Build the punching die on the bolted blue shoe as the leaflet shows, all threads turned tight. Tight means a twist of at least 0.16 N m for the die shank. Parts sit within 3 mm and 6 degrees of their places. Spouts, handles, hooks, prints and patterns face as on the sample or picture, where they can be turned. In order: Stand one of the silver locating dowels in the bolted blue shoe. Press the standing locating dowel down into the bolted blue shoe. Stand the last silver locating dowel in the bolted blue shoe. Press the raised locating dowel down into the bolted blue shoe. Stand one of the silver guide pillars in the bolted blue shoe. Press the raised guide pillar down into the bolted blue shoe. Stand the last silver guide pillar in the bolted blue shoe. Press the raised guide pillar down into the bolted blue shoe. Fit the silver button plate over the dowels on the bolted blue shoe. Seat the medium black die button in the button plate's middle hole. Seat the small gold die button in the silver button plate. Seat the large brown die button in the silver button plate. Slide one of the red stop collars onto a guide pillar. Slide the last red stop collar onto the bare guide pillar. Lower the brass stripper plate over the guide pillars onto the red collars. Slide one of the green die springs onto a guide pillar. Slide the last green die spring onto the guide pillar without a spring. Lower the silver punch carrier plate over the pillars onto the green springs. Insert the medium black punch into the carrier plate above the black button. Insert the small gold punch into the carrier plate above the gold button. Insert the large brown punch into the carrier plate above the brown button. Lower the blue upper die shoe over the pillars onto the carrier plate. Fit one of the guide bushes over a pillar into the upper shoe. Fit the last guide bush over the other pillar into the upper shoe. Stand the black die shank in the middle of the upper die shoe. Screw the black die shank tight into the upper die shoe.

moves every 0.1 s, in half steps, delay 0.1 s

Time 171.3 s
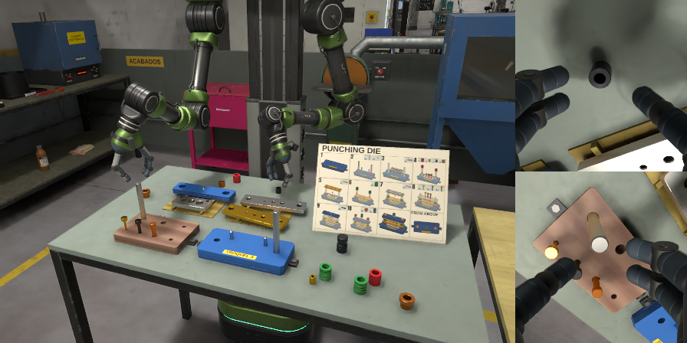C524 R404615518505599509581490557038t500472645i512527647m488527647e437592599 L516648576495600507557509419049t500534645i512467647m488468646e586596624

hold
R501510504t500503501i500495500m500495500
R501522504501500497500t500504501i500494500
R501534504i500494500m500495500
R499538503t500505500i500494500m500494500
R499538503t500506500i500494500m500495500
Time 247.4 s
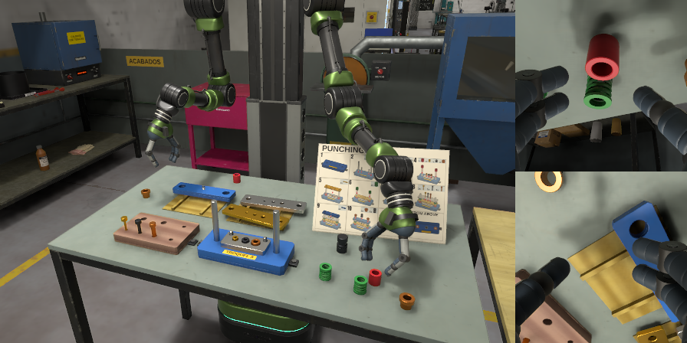C524 R412625570500600500573500568049t500466646i512532647m488532647e457585661 L574647448462590478556503417050t500534646i512467646m488467647e566571556

L496532501t500495500i500505500m500505500
L499536503t500495500i500505500m500505500
L499534503t500495500i500505500m500505500
L499528503t500494500i500505500m500505500
L499522503t500494500i500505500m500505500
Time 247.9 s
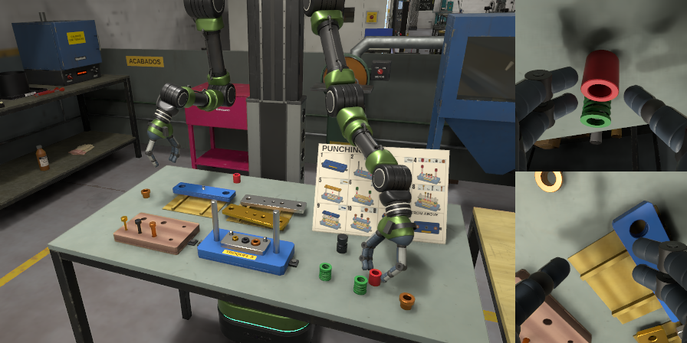C524 R412625570500600500573500568049t500466646i512532647m488532647e457585661 L573653448462590478556503417034t500526646i512475647m488475647e567569553

L499514503t500494500i500505500m500505500
L499506503t500494500i500505500m500505500
Lt500499500i500501500m500505500
Lt500497499i500502499m500502499
Lt500492497i500506498m500506498
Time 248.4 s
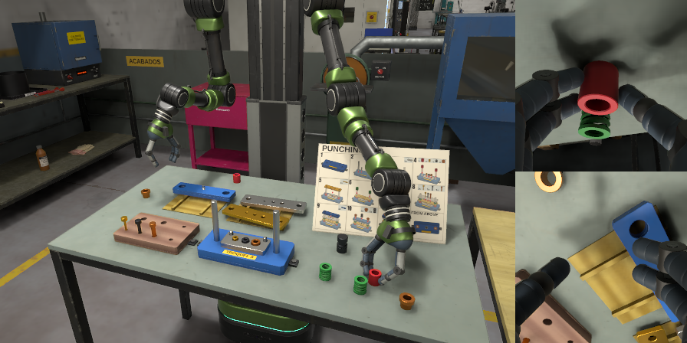C524 R412625570500600500573500568049t500466646i512532647m488532647e457585661 L573656448462590478556503417025t500521646i512479647m488480647e568567551

Lt500487495i500509497m500509497
Lt500486495i500510497m500510497
L497488503
L493466505
L476442511
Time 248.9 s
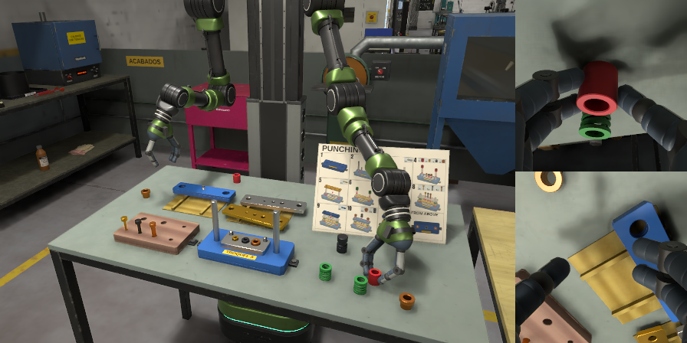C524 R413625570500600500573500568049t500466646i512532647m488532647e457585661 L573655448462590478556504417022t500519645i512479646m488480647e567567551

L454424519t500488496
L430416530
L411412537
L400412541
L396414542
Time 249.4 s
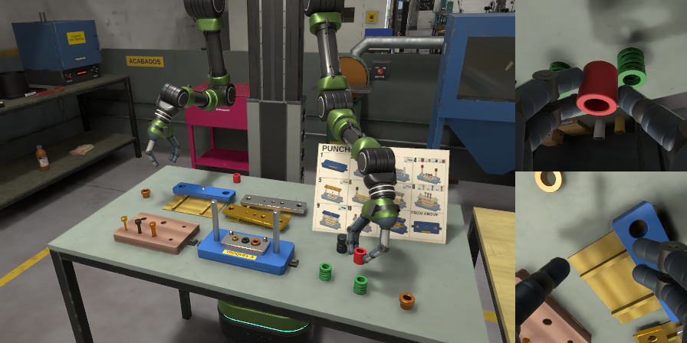C524 R413625570500600500573500568049t500466646i512532647m488532647e457585661 L562640453463590478556503417022t500519645i512479646m488480647e562576563

L394416543
L394418541
L392420542
L391422544
L389426545
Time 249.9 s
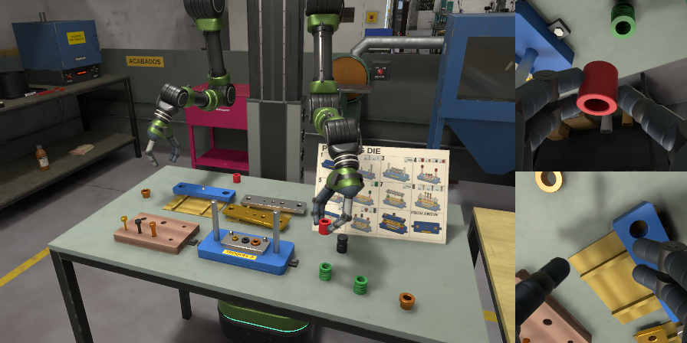C524 R412625570500600500573500568049t500466646i512532647m488532647e457585661 L540624461463590477556503418022t500519645i512479646m488480647e554581573

L389428545
L394436543
L404446539
L420462531
L441480524
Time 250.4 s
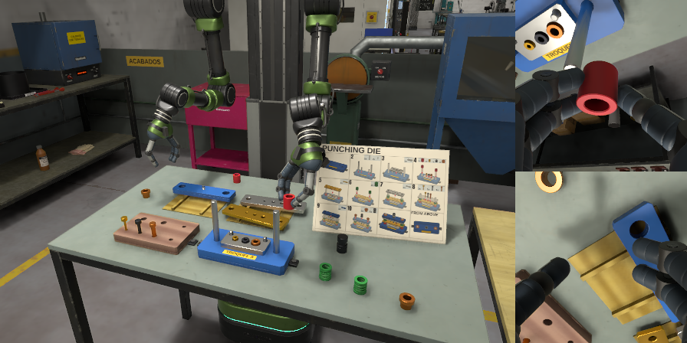C524 R412625570500600500573500568049t500466646i512532647m488532647e457585661 L518611469463590478556503418022t500519645i512479646m488480647e548582578

L461494516
hold
hold
hold
Li500511497m500511496
hold
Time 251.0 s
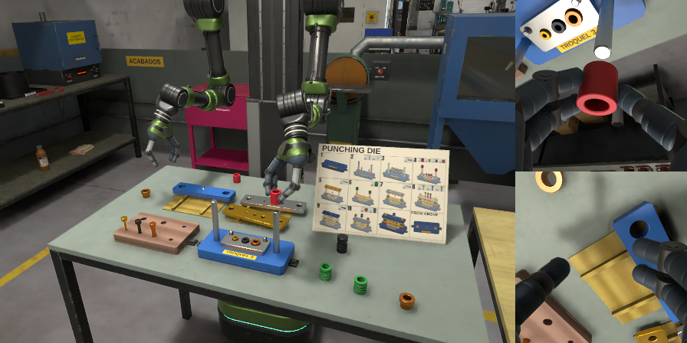C524 R412625570500600500573500568049t500466646i512532647m488532647e457585661 L512610472462590478556503417022t500519645i512479646m488480647e546583579

hold
hold
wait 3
L501508502502498499500
L501518502503498497500
L501528502505500496500
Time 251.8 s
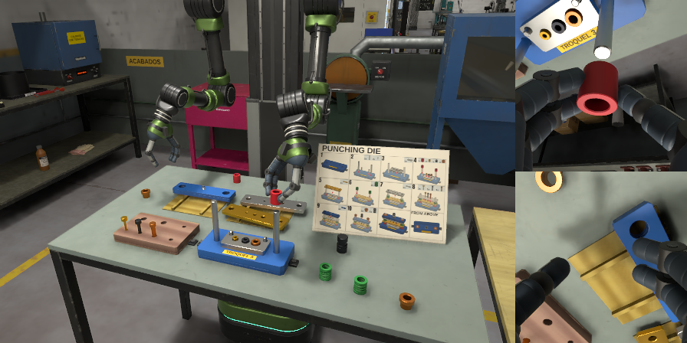C524 R412625570500600500573500568049t500466646i512532647m488532647e457585661 L512610472462590478556503418022t500519645i512479646m488481646e546582578

L501532502505500496500
L501532502
L501530502
L501520504
hold
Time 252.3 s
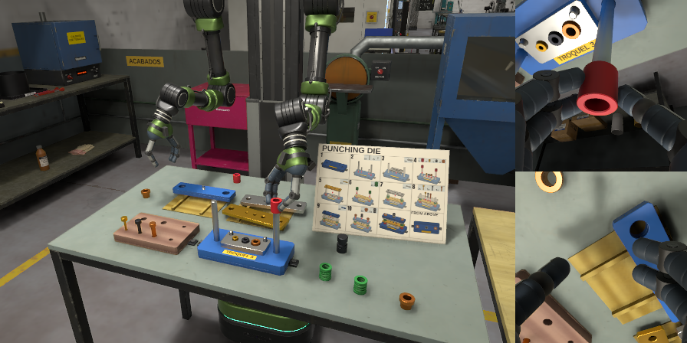C524 R412625570500600500573499568049t500466646i512532647m488532647e457585661 L512617471464591481557505418022t500519645i512479646m488481646e546582578

L501502502
hold
hold
hold
L501516502
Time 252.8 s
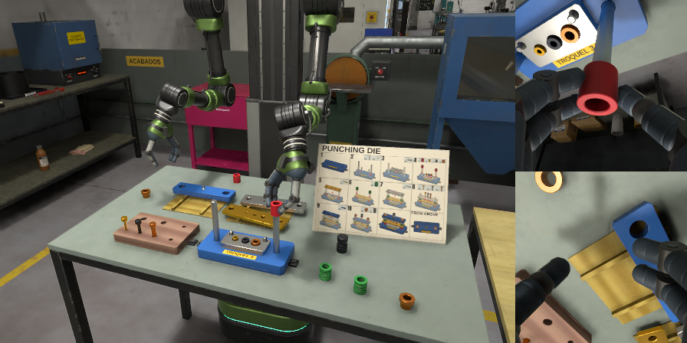C524 R412625570500600500573500568049t500466646i512532647m488532647e457585661 L512618471464591480557505418022t500519645i512479646m488481646e546582578

L501536502
L501562504
L501576502
L501588502
L501592502
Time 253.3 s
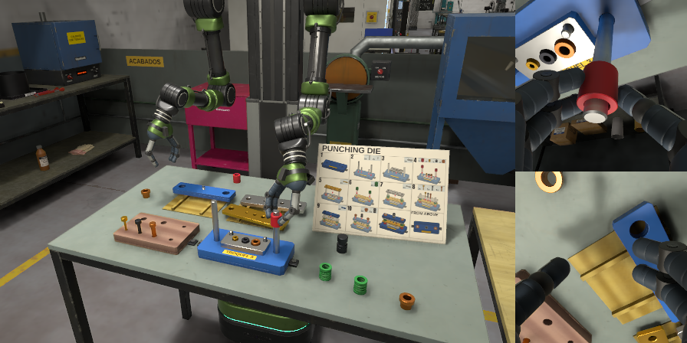C524 R412625570500600500573500568049t500466646i512532647m488532647e457585661 L512628471464591481557505418022t500519645i512479646m488481646e546583579

L501590504
L501582504
L501566504
L501548502
L501528502
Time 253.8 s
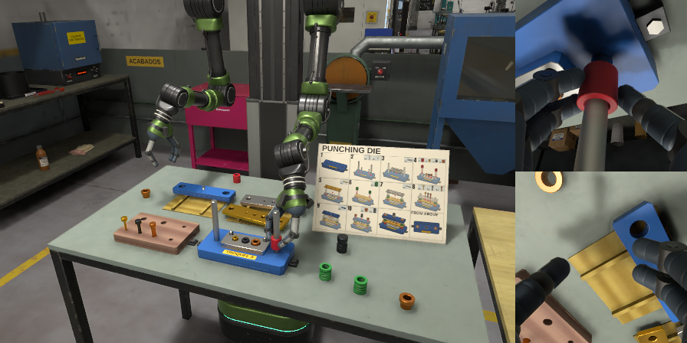C524 R412625570500600500573500568049t500466646i512532647m488532647e457585661 L512646471464591481557505418022t500519645i512479646m488481646e546583579

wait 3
Lt500491497i500508497m500508497
Lt500497499i500503499m500503499
Lt500501500i500499500m500499500
Lt500502500i500498500m500498500
Lt500503500i500497500m500497500
L501500502t500504500i500496500m500496500
Lt500507500i500494500m500494500
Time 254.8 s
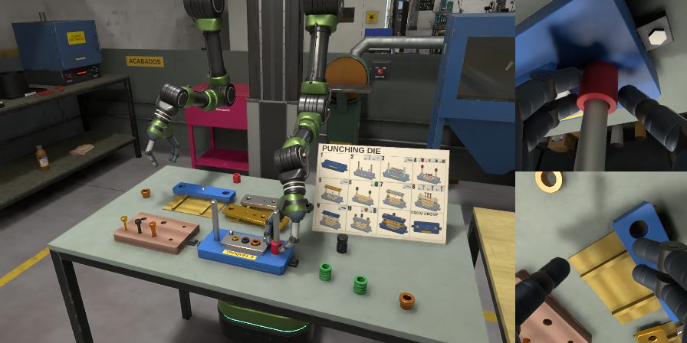C524 R412625570500600500573499568049t500466646i512532647m488532647e457585661 L512648471464591480557505418028t500522645i512477646m488478647e546583579

Li500497500
Lm500497500
hold
Lm500498500
hold
Lm500497500
L501498502m500497501
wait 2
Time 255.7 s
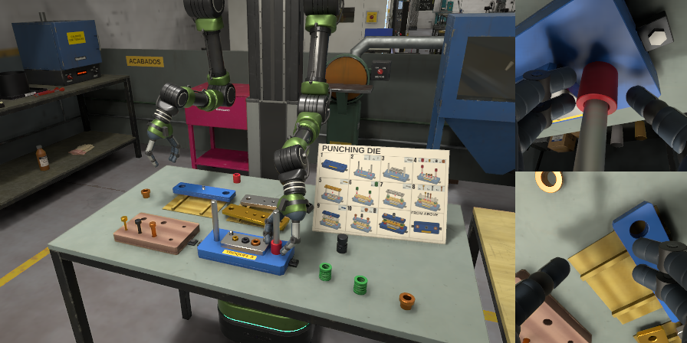C524 R412625570500600500573500568049t500466646i512532647m488532647e457585661 L512648471464591480557505418039t500529645i512473647m488472647e546583579

L501476502t500505500i500494500m500493500
L501452502m500492500
L501420502m500495500
L501400502t500502500m500499500
L501382502m500502500
L499374504
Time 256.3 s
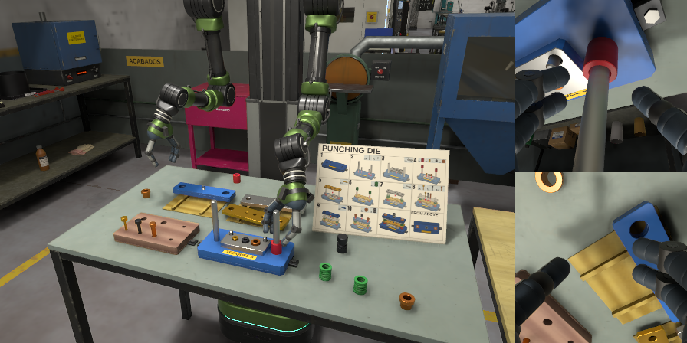C524 R412625570500600500573499568049t500466646i512532647m488532647e457585661 L512638471464591480557504418050t500533645i512467647m488465647e546583580

L496382512503500497500m500501500
L492398524505500492500
L483430551510500481500
L471460579516500473500
L464492600519500465500
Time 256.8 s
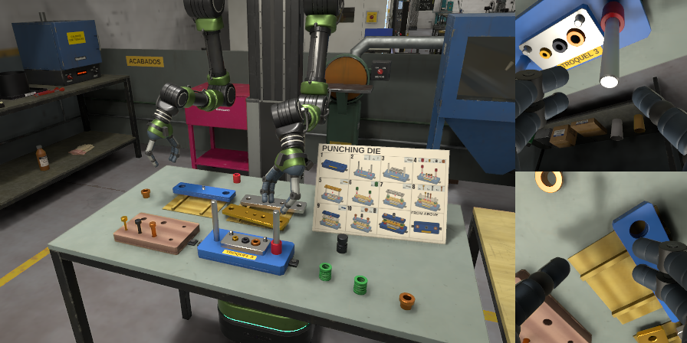C524 R412625570500600500573499568049t500466646i512532647m488532647e457585661 L511616475468593482557504418050t500534645i512467647m488467647e545583579

L462516606520500463500
L466538593520500463500
L474552574518500468500
L483554547514502476500
L493546526511502483500
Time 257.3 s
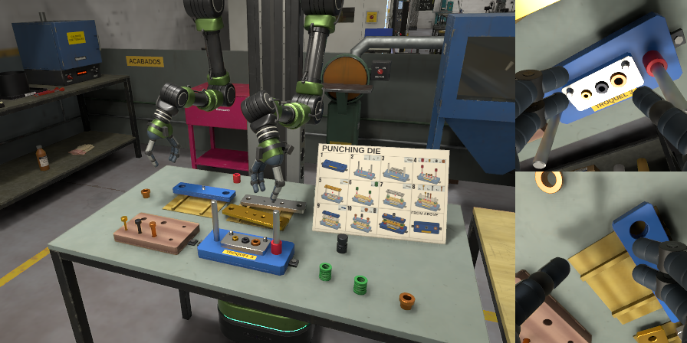C524 R412625570500600500573500568049t500466646i512532647m488532647e457585661 L504619494492600495558500418050t500534645i512467647m488467647e540583584

L498530511
hold
hold
hold
hold
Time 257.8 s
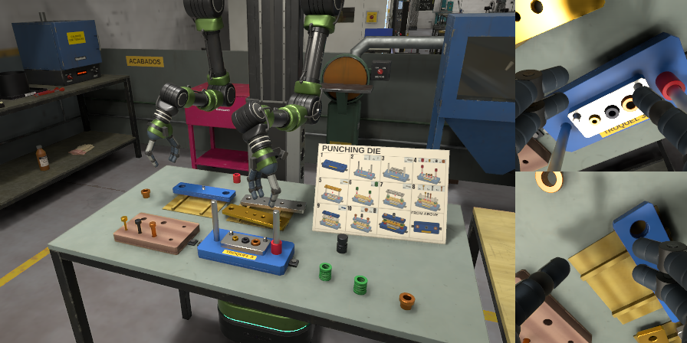C524 R412625570500600500573499568049t500466646i512532647m488532647e457585661 L503626497500600500557500418050t500534645i512467647m488467647e539583584

R501504502 L501504502
R501516502e500518500 L501516502e499518498
R501534502e500536500 L501536502e499536498
R501552502e501550502 L501552502e500550500
R503560501e501554502 L501562502e500554500
R503562501e501554502 L501560502e500554500
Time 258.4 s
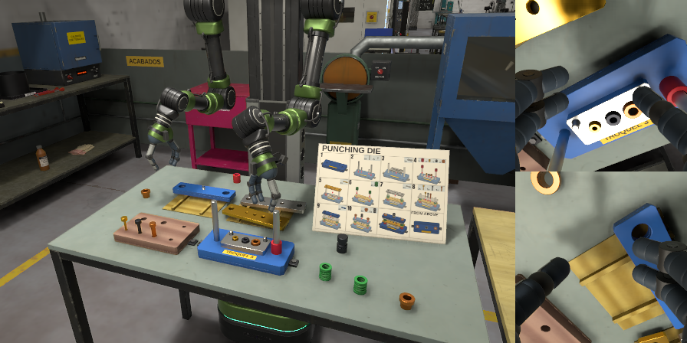C524 R412628570500600500573500568049t500466646i512532647m488532647e457590661 L503630497500600500557500418050t500534645i512467647m488467647e539588584

R503552501e500554500 L501552502e500554500
R501536502e499548498 L501534502e499548498
hold
hold
hold
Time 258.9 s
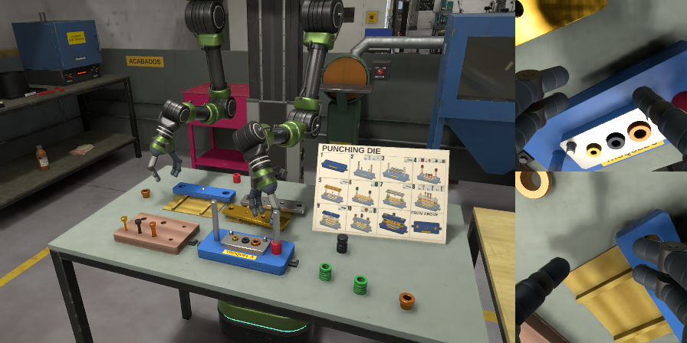C524 R412639570500600500573500568049t500466646i512532647m488532647e457600661 L503640497500600500557500418050t500534645i512467647m488467647e539598584

hold
Rt500495500i500505500m500505500 L497490522498502501500
Rt500487500i500513500m500514500 L491482544499506503500
Rt500485500i500516500m500516500 L483480576496516506500
Ri500512500 L475484601495526510500
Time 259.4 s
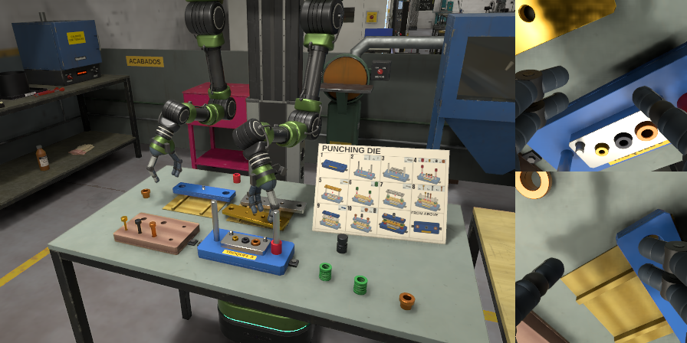C524 R412639570500600500573499568064t500459646i512540647m488540647e457600661 L502639501499600499556500417050t500534645i512467647m488467647e540599586

L470490622494534513500
L468494633495540515500
L467498638495542517500
Rt500499500 L466500640496542518500
L466502640499542520500
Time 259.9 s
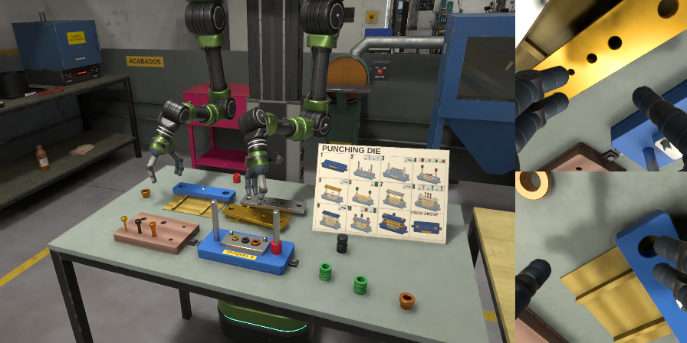C524 R412639570500600500573499568080t500451646i512548647m488548647e457600661 L496637523491599496536500407050t500534645i512467647m488467647e551602604

L466504640499542520500
L466506640501542519500
R501498502 L466508640501540519500
L465510638502540518500
L465512638502542518500
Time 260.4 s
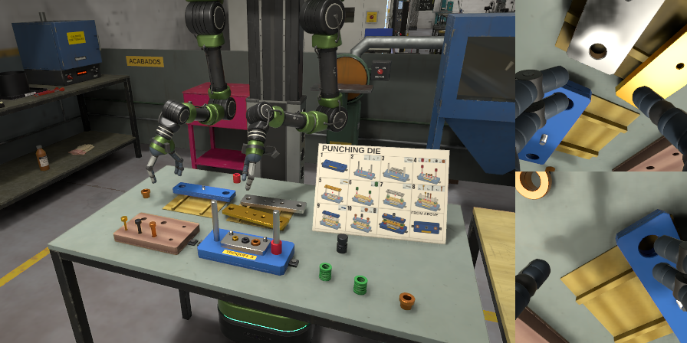C524 R412639570500600500573499568081t500450646i512548647m488549647e457600660 L488638554476597500504501400050t500534645i512467647m488467647e569601618

L465514638505542519500
L464516639505542519500
L465518636507542519500
L465520632507542519500
L469522620508538516500
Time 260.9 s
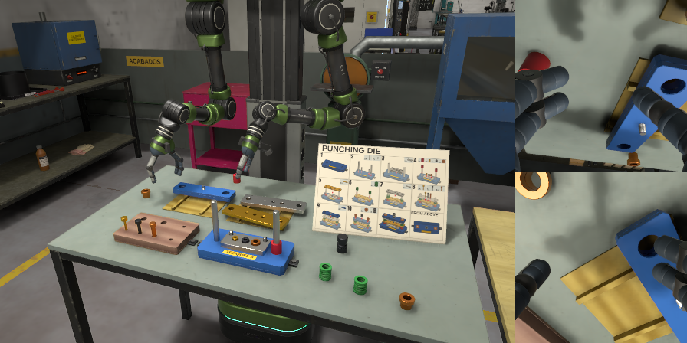C524 R412639570500600500573500568081t500450646i512548647m488549647e457600660 L480641583466593511475502403050t500534645i512467647m488467647e585597618

L472524604507532512500
L478526580505522509500
L483526557
L491520533
hold
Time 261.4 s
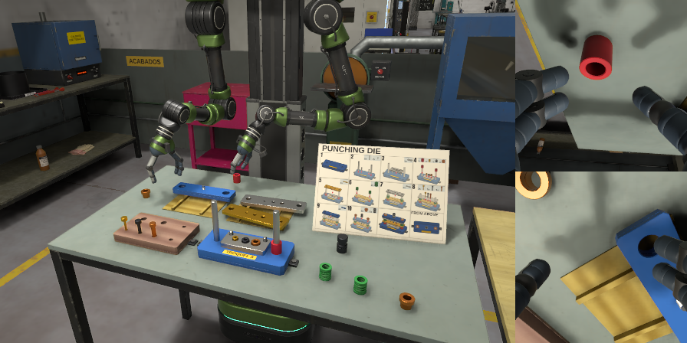C524 R412639570500600500573500568081t500450646i512548647m488549647e457600660 L475646601462590520458503409050t500534645i512467647m488467647e590596611

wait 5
L500500500
hold
hold
L500510500t500495500i500505500m500505500
L500522500
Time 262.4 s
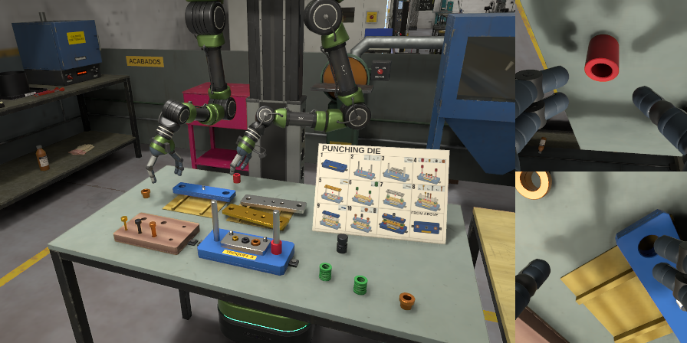C524 R412639570500600500573500568081t500450646i512548647m488549647e457600660 L475647602462590521457503410050t500534645i512467647m488467647e590596610

L500532500502502499500t500495500i500505500m500505500
L500536500t500495500i500505500m500506500
L500534500t500495500i500505500m500506500
L501530502501500502500t500495500i500505500m500506500
L501522502t500496500i500505500m500506500
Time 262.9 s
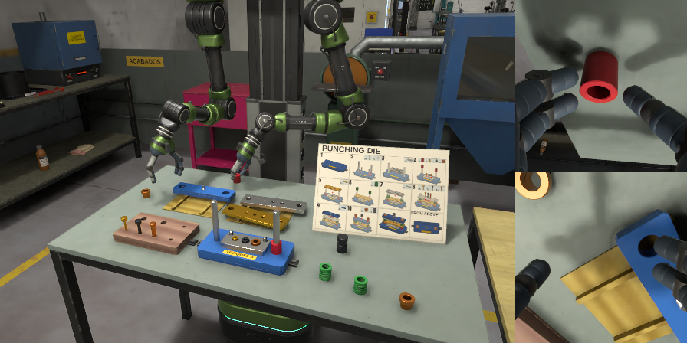C524 R412639570500600500573500568081t500450646i512548647m488549647e457600660 L475654602462590522457504410033t500525645i512475647m488475647e589596611

L503514501t500495500i500505500m500506500
L502508499t500496500i500505500m500506500
Lt500498500i500505500m500503500
Lt500498499i500502499m500503499
L501502502t500493497i500505498m500506497
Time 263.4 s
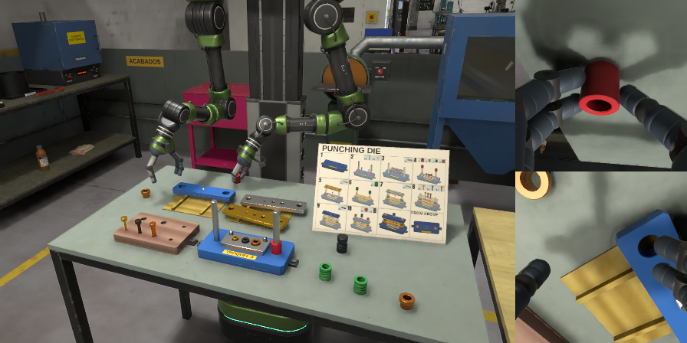C524 R412639570500600500573500568081t500450646i512548647m488549647e457600660 L475656602461590522457504410025t500522646i512480647m488481647e589596611

Lt500488495i500508497m500510496
Lt500487495i500509497
L499490498t500488496
L499470492
L498452471m500510497
L496440444500498500500
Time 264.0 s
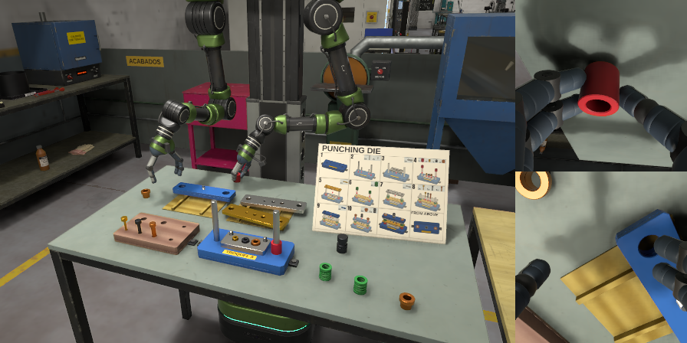C524 R412639570500600500573500568081t500450646i512548647m488549647e457600660 L475654601462590522457504410022t500520644i512480646m488481646e589596611

L497438416500494500500
L496436395500492500500
L493440383498492501500
L493440377497492499500
L494442374497492499500
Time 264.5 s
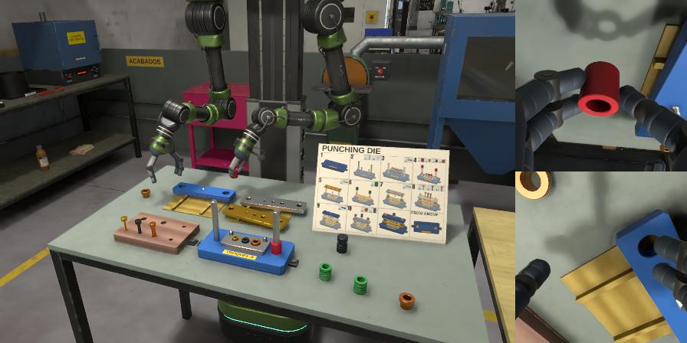C524 R412639570500600500573500568081t500450646i512548647m488549647e457600660 L474641582461590521460504408022t500520644i512480646m488481646e583598619

L494444374499490498500
L494446374500490500500
L494448374498490501500
L494448374498490501500
L494448374497492499500
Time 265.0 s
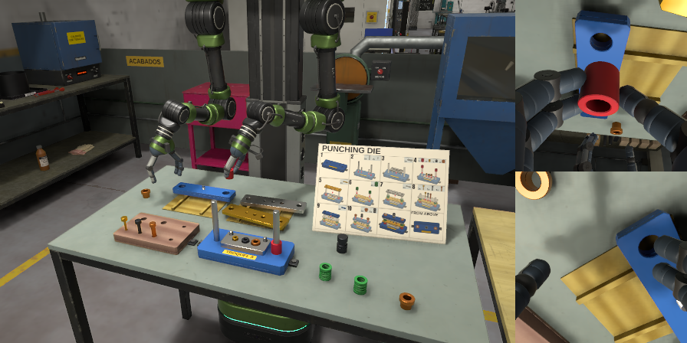C524 R412639570500600500573500568081t500450646i512548647m488549647e457600660 L472630556460590518467504406022t500520644i512480646m488481646e566602617

L494450374497492499500
L496450374499492498500
L496452374500490500500
L496452372498490501500
L494452372498490501500
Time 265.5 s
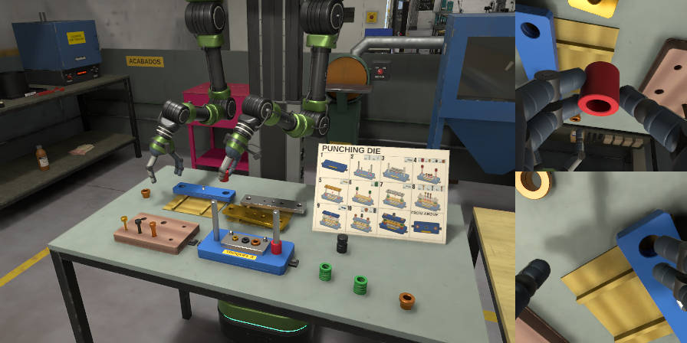C524 R412639570500600500573499568081t500450646i512548647m488549647e457600660 L471621529459590516472504404022t500520644i512480646m488481646e549602602

L494454372498490501500
L494456374500490500500
L494458374499492498500
L497462380497492499500
L497470393498492501500
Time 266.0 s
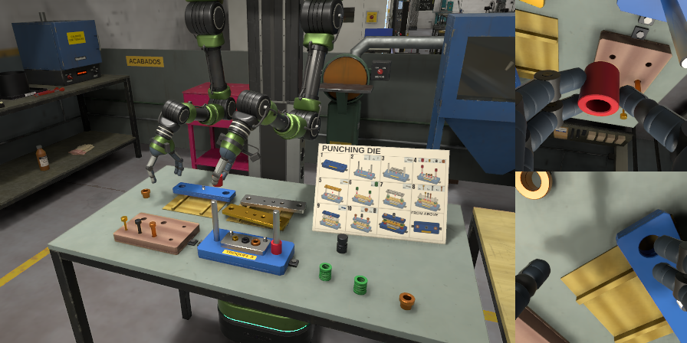C524 R412639570500600500573500568081t500450646i512548647m488549647e457600661 L469612503458590513478504402022t500520644i512480646m488482646e538597582

L498480413498494501500
L498492437
L500498460
hold
L502500493
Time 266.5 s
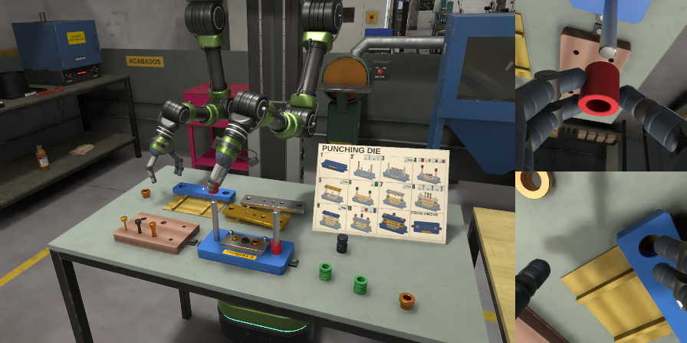C524 R412639570500600500573499568081t500450646i512548647m488549647e457600661 L468610487458590511481504402022t500520644i512480646m488482646e533591569

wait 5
L501496504
hold
hold
hold
L501510502
L501520502501500497500
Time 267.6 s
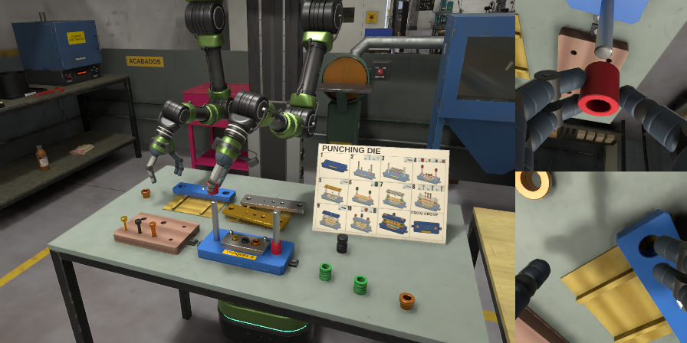C524 R412639570500600500573499568081t500450646i512548647m488549647e457600661 L468610487458590511481503402022t500520644i512480646m488482646e533591569

L501530504503500497500
L501532502502500495500
L501534502
L501532502
hold
